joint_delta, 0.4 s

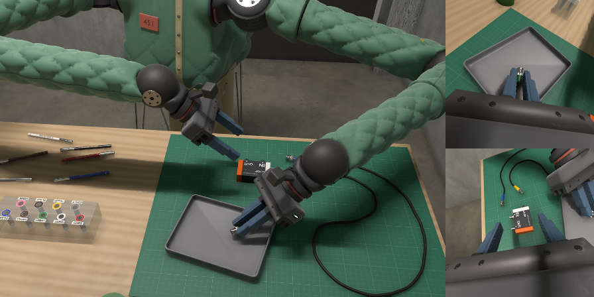R joints 100 13 -96 113 -83 33 0, 540 327 101, -13 76 -64, 99 16 -1, 69. L joints 47 81 -48 118 -74 44 -29, 702 386 31, 45 -64 -62, -82 -58 0, 13. Torso joints 460. Camera 1205 495 725, -70 -21 -68, -28 96 0

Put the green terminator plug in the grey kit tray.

R512537535516549535471500 L492500496498500491491487
